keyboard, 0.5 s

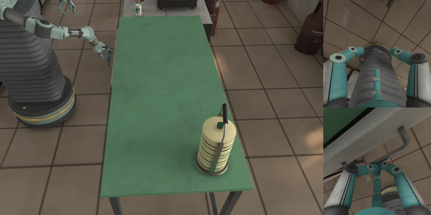R -376 1132 1492, 43 90 3, -75 37 -54, 0, tips 0 -3 137, 4 3 145, -6 3 145. L -688 947 1844, 7 100 4, 89 -5 -46, 70, tips 0 43 147, 37 -22 147, -37 -21 147. Base. Camera 1847, 1 74 67, 100 -1 0

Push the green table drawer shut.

R> d7 s1 z24
